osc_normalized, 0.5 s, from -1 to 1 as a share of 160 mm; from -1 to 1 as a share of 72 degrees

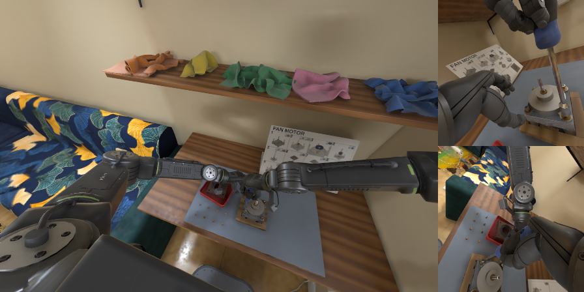R 401 6 247, -5 -3 -100, 38 92 -5, 21, tips 12 21 104, 20 54 106, 5 55 105, -9 36 47, -18 35 43. L 478 29 138, -4 -46 -89, -63 70 -33, 49, tips 13 -8 104, 20 -70 106, 5 -70 105, -8 -34 55, -18 -33 50. Base. Camera 131 27 754, 66 23 -71, 33 -94 0

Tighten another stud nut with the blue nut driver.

[0.012, -0.003, 0.004, 0.002, -0.006, -0.588, 0.85, 0.000, 0.000, 0.000, 0.000, 0.000, 0.000, 0.000, 0.000, 0.000, 0.000, 0.000, 0.000, 0.000, 0.000, 0.000, -0.001, 0.000, 0.001, 0.000, 0.000, 0.000, -0.23, 0.000, 0.000, 0.000, 0.000, 0.000, 0.000, 0.000, 0.000, 0.000, 0.000, 0.000, 0.000, 0.000, 0.000, 0.000, 0.000, 0.000, 0.000]
